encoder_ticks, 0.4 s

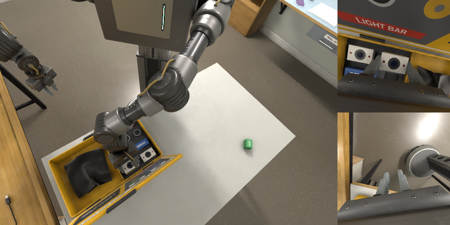R joints 95 71 -124 132 -66 -17 71, 319 -421 149, 0 0 -100, -97 25 0, 24. L joints 82 -14 -123 54 -68 -4 28, 588 25 81, 21 21 -96, 71 -71 0, 67. Torso joints 846. Camera 720 153 875, -48 0 -88, -15 98 9
3135,2859,639,3546,1293,1852,2855,24,2982,1891,646,2668,1279,2001,2365,67,846

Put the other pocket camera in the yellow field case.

3135,2859,639,3547,1292,1852,2855,24,2965,1889,648,2649,1283,1992,2352,58,846
